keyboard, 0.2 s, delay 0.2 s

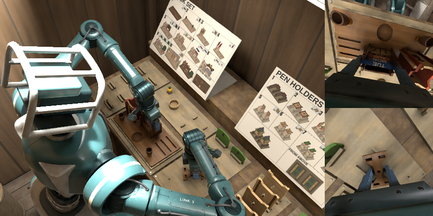R 123 1168 560, 10 99 -13, 5 -14 -99, 36. L -56 1112 767, 8 100 6, -59 0 81, 89. Base. Camera 1191, 0 80 60, 100 1 0

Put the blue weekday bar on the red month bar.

R> x36 L> z15
